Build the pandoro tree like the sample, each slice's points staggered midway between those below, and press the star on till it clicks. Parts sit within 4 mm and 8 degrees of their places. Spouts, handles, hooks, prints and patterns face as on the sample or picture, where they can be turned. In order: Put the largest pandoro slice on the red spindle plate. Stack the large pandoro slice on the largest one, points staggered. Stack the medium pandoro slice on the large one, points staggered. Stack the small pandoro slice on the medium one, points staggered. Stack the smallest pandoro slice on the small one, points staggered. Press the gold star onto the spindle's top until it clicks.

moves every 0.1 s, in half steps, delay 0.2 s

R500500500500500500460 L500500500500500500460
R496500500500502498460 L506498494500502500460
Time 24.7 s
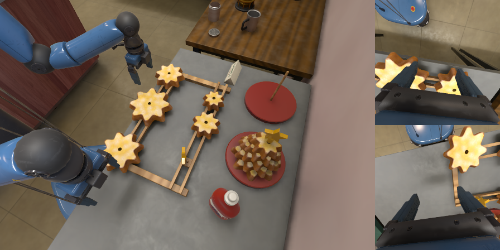C562 R446634276500600500541500591094e370600273 L454659396500600500541500591094e379614374

R490500501502506496460 L515494485498504498460
R478500503504512494500 L532488468496508496500
R468498504503518490460 L549482447494514492500
R462500506503522486460 L557476431492518490500
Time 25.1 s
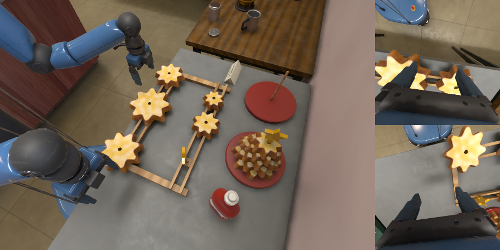C562 R444634276503600501545498589071e367602273 L458658393501600499544501590094e381613374

R458500508503524484460 L556472421490518491500
R454498510503526484460 L550470413488520491460
R456496510503526484472 L542468410488522493460
R457496512501526484500 L531468406488522493460
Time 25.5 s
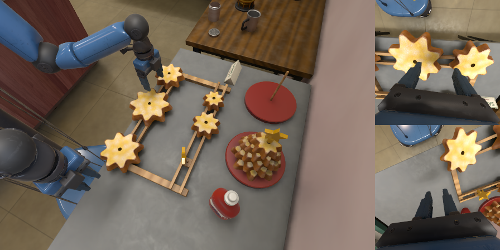C562 R434633278517598502562488578006e353609273 L472651373508599489558504581055e389612372

R457494512499526482500 L523466403486520493460
R456492510499524482500 L513466401486520493466
R458490508499524484500 L501464402488520493500
R458490506497524484500 L489464402488520495500
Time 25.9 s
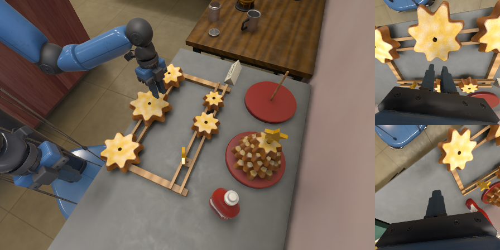C562 R424632280530595497573479564000e338613273 L476644351511597479571508570000e393610369

R456490504497522484500 L481464403488520495500
R456492502497522486500 L471468403488520495500
R456492498495520488500 L463470406488518497500
R454494496495518488500 L455474410488518497500
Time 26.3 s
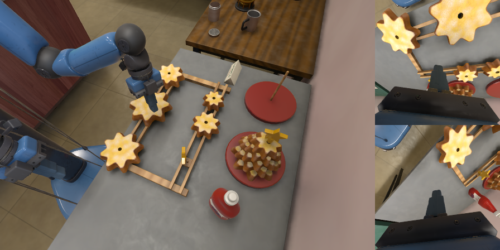C562 R416630281539591490580472553000e324615272 L472637332511595470580510559000e393610364

R450498495495518488500 L446478415488518497500
R449500489493518488500 L438480419488516499500
R445502485494516490500 L434484423490514499500
R447504487496512492500 L436488431492512498500
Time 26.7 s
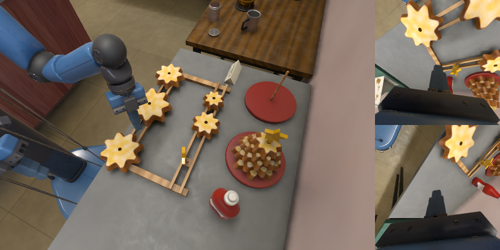C562 R405629279545587480584466542000e311615268 L461632313508592461587512547000e388612361

R453506486496510494500 L441492445492510500500
R465504490498506496500 L456496460494508500500
R478504493498504498500 L473500475
R490502497 L485500489498502500500
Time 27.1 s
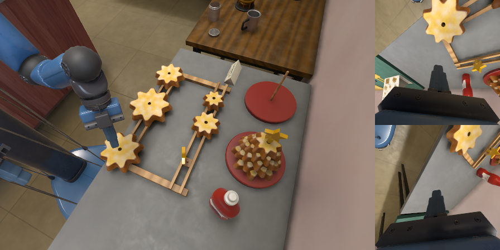C562 R394630276548584474585463537000e300612261 L448630300506589456591514540000e382613360

hold
R500500500500500500500
hold
hold
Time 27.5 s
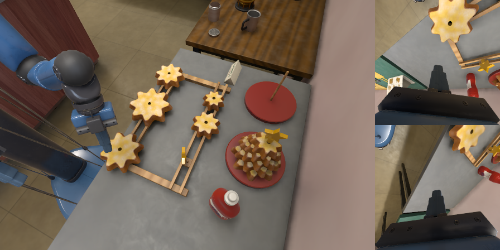C562 R393630276548583473585463536000e298612260 L446630298505589455591514539000e381613360

B500501499
B500505497
B499511495
B498516493
B498521490
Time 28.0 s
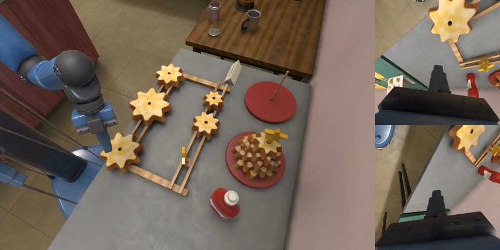C562 R393630277548583473586463536000e298612263 L446630299505589455591514538000e382613362

B498526488
B498530486
B497534483
B497538481
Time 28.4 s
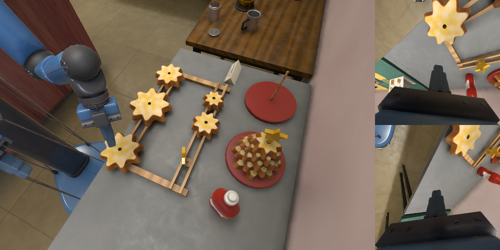C562 R395630284547583471587463533000e300612274 L449630305504589455593514535000e387613370

B497541480
B497545478
B497548476
B497550476
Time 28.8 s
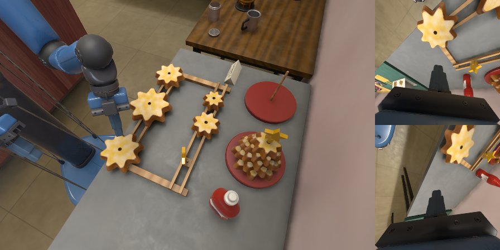C562 R399630298545583468589463527000e303612293 L454630315501589455595514529000e395613384

B497552475
B496554474
B496555473
B496556473
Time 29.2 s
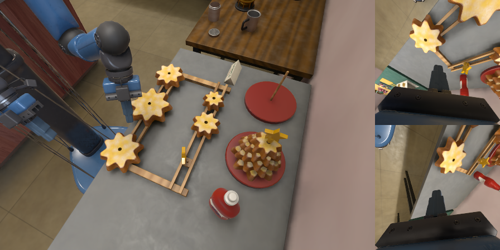C562 R404630312542583465590463521000e308612317 L460630325497589454597514522000e408613399

B497556473
B497555473
B496554473
B496553473
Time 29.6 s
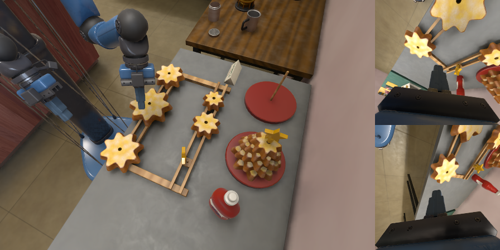C562 R412630331539583461592463512000e317612341 L469630339493589455598514513000e423613415

B497552474
B497550476
B496547478
B496544479
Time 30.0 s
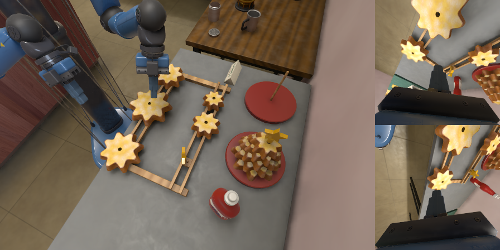C562 R419630344536583458593463506000e326612364 L477630347490589455599514506000e438613429

B497540480
B498537482
B498533484
B498528486
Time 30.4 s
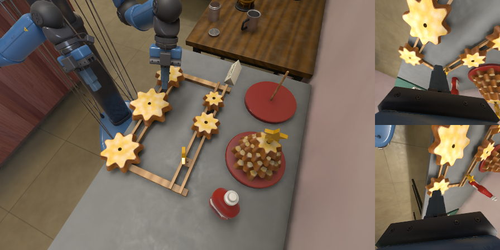C562 R428630357533583456593463499000e335612381 L486630357487589456599514499000e450613439

B498523488
B498519491
B498514493
B499509495
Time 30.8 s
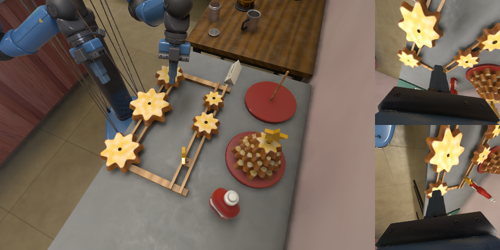C562 R432630363531583455593463496000e340612391 L490630360485589457599514495000e458613445

hold
hold
hold
hold
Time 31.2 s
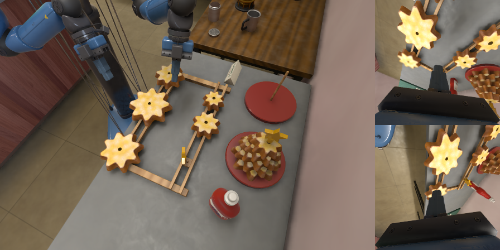C562 R434630365531583454593463495000e341612393 L491630362485589457599514494000e460613446

hold
hold
hold
R500506500e500506500 L500506500e500506500
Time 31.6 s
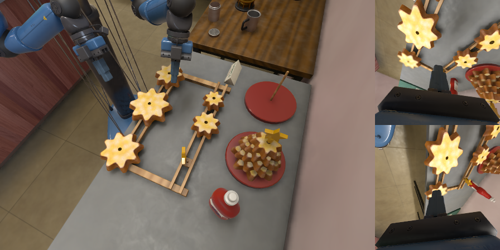C562 R433630364531583454593463495000e341612393 L491630361485589457599514494000e460613446

R500518500e500518500 L500518498e500518500
R498532498e500532500 L498532498e500532500
R500544498e498540500 L500544500e498540502
R500552500e496540500 L500552502e498542504
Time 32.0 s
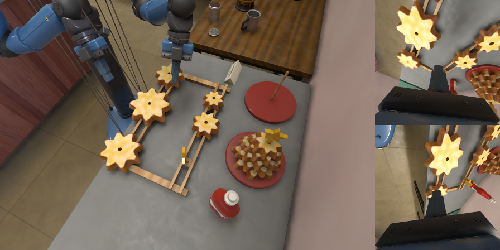C562 R434633365531583454593463495000e341615393 L491633361485589457599514494000e460617446

R500546502e498540500 L500546502e498542502
R500540502e500540500 L500540500e500540500
R500536500e500540500 L500536500e500540498
R500538500e500540500 L500538500e500540500
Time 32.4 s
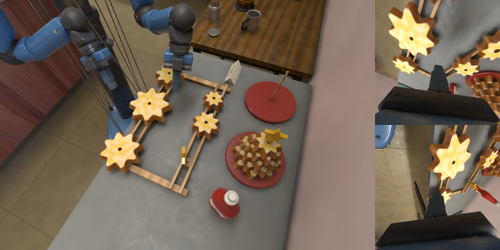C562 R433644365531583454593463495000e341625393 L491644361485589457599514494000e459626446

R500538500e500540500 L500538500e500540500
R500540500e500540500 L500540500e500540500
R500536500e502540500 L500536500e500540498
R500526500e506542500 L500526500e504538496
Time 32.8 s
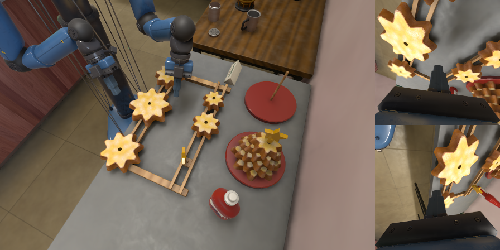C562 R433654365531583454593463495000e341633393 L491654361485589457599514494000e459635446

R500512500e506526500 L500512500e504524496
hold
hold
hold
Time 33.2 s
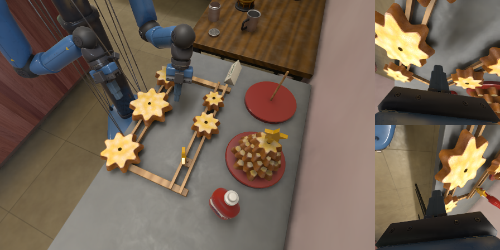C562 R433657365531583454593463495000e342639393 L491657361485589457599514494000e460641446

hold
R504500500 L504500500
R510500499 L508500498
L508500498
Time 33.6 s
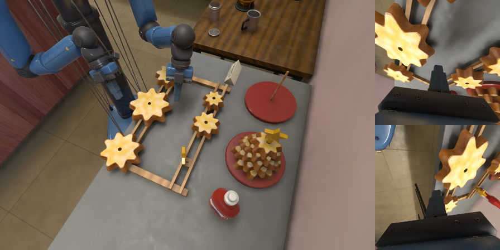C562 R433658365531583454593463495000e342639393 L491657361485589457599514494000e460640446

hold
R500500500
hold
hold
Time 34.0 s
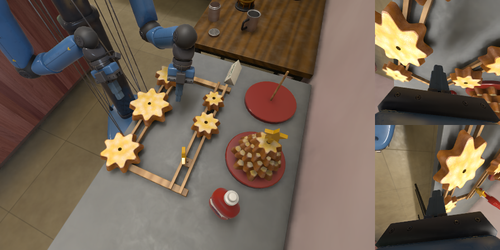C562 R435658364531583454593463495000e343639393 L492657361485589457599514494000e460640445

hold
R500512500 L498512500
R498526498 L496526498
R494544498 L492542498
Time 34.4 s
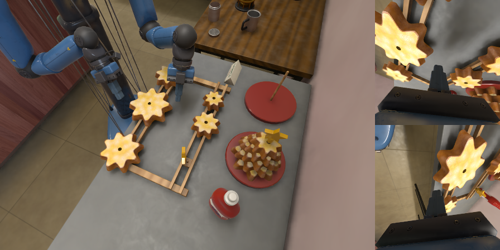C562 R435658364531583454593463495000e342639393 L492657361485589457599514494000e460640445

R494556500 L490556499500502500500
R496556500 L492556498
R500546500500502500500 L494546500
R508532500 L492534502
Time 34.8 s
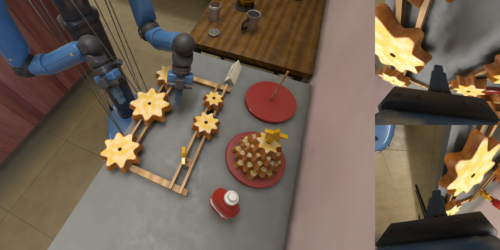C562 R434668364531583454593463495000e338638393 L491668360484589457599514493000e458641449

R512520499 L490520501
R512510499 L488510501
R510502499 L488502501
R510498499 L488498501
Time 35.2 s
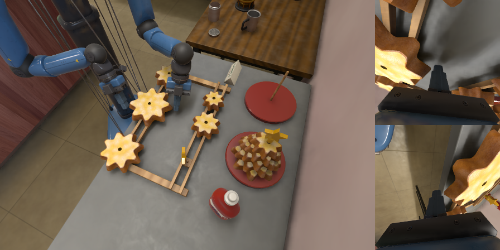C562 R436675364530583454593463494000e339638393 L488675360484589457599514493000e456642451

R512496499 L488496503
R510490499 L490492503
R512482499 L490486501
R510468499 L490470501
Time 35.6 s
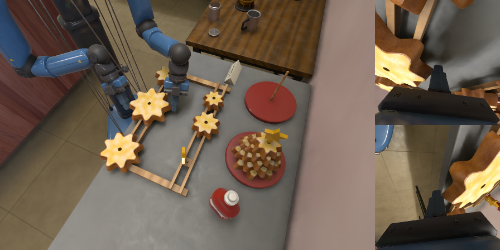C562 R437674364529584454593464493000e341639393 L487674361485589457599513494000e455642452

R510454499 L490456501
R510448501 L490452501
R510452501 L488454501
R510464499 L490466501
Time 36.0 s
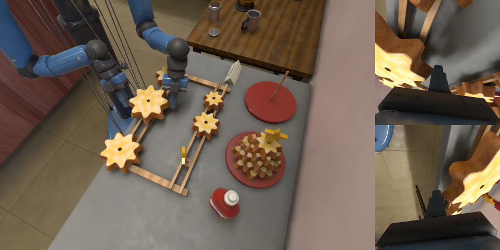C562 R438667364529584454593464493000e344640393 L486667361486589457599513494000e456642450

R510478499 L490480501
hold
R508494500
hold
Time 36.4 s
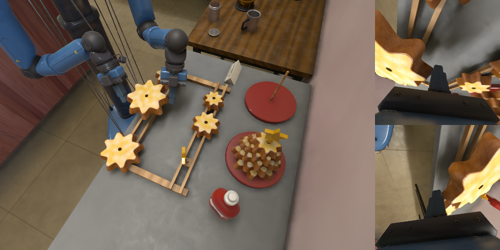C562 R439661364529584454593464493000e347640393 L486660361486589457599513494000e457641448

hold
R518490497500498498500 L506492498500500502500
R532482492500496498500 L524482495
R553468485 L546470490500498502500
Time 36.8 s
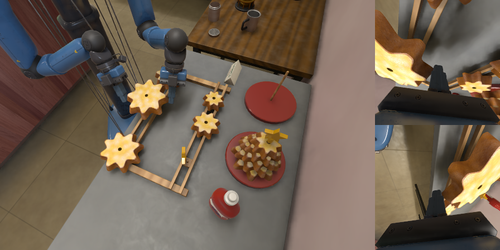C562 R439661364529584454593464493000e348641393 L486660361485589457599513494000e457641448

R571458478500496498500 L563460485500496502500
R581452476500494498500 L573454482500496502500
R583450476500494498500 L575452484500496502500
R583450478500494498500 L575452486500496502500
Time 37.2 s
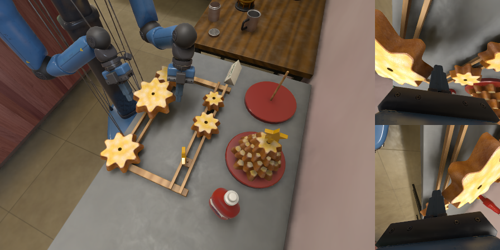C562 R453652359531584455593463496000e365642393 L499652358486589457599514497000e466638439

R583452480500494498500 L576452488500496500500
R585452482500494498500 L577454488500496500500
R587454484500494498500 L580456490500496502500
R589456483500492498500 L582458494500496502500
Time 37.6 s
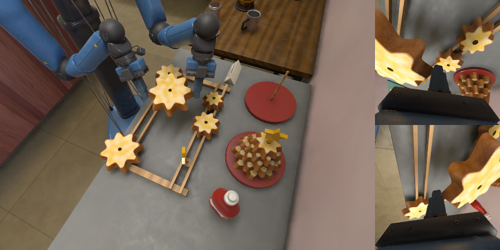C562 R468643355532584456593463499000e387640390 L515643355488589456599514500000e478632430

R587458486500492498500 L582460496500494500500
R588458490500494498500 L582460498500494500500
R590460491500494498500 L582460500500494500500
R592462493500492498500 L584462504498494500500
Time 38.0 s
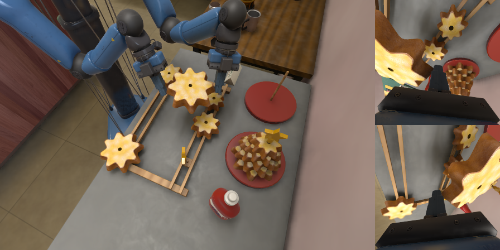C562 R487635352534584458593464503000e406633386 L533634354489589456599514504000e491623424

R592464497500492498500 L584466508498494500500
R592466505500492498500 L585468516500494500500
R589468514500490498500 L583470524500492500500
R579474526500490498500 L572476534500492500500
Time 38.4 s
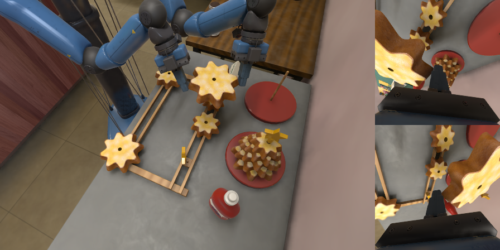C562 R506627351536584459593464508000e423622384 L552626355492589455599514509000e503613422

R564480535500492498500 L558482541500494500500
R542488532 L536488538500496500500
R521494523500496498500 L515494527
R507496514 L503496514
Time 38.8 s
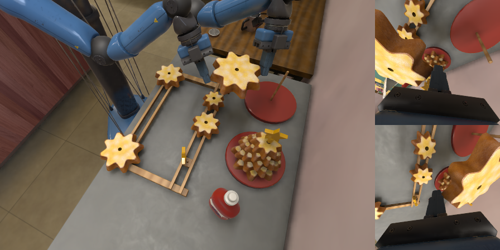C562 R522622356538584461592464513000e432614386 L568622363494589455598514514000e511608425

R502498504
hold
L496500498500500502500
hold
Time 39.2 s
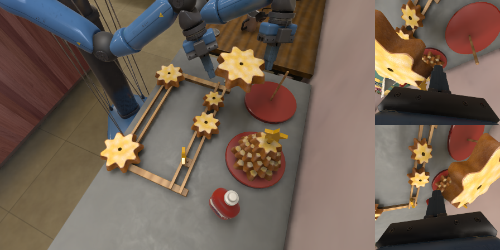C562 R523622358539584462592464514000e432614387 L569622365495589455598513515000e511608426

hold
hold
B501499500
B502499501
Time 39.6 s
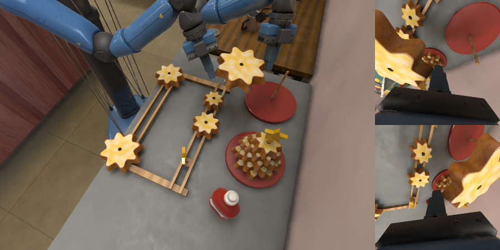C562 R524622358539584462592464514000e432614387 L569622365495589455598514515000e511608426

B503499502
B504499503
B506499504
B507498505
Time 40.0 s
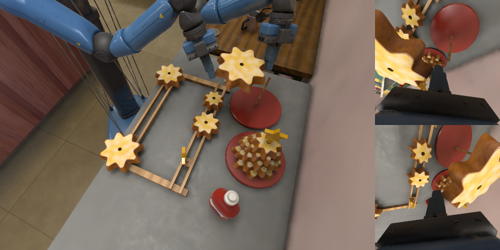C562 R524622358539584462592464514000e433614386 L570622365495589455598514516000e512608426

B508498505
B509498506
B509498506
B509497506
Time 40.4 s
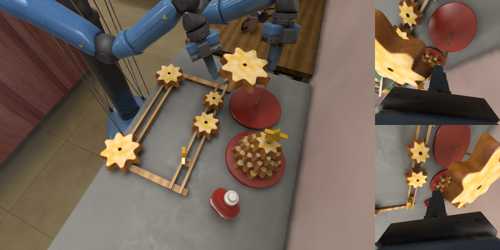C562 R527622357539584462592464516000e436614383 L572622365495589455598514517000e514608424

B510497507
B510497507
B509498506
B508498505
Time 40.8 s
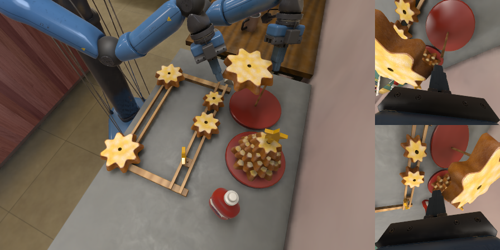C562 R530622356540584463592464518000e439614380 L576622364496589455597514519000e516608423

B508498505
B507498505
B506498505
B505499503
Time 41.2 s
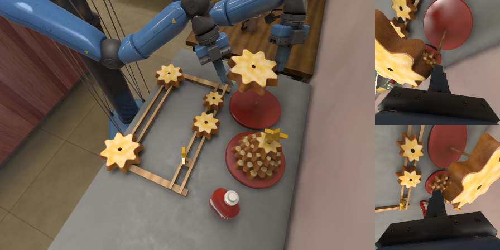C562 R534622354541584464591464519000e441614377 L579622364497589455597514521000e518608421

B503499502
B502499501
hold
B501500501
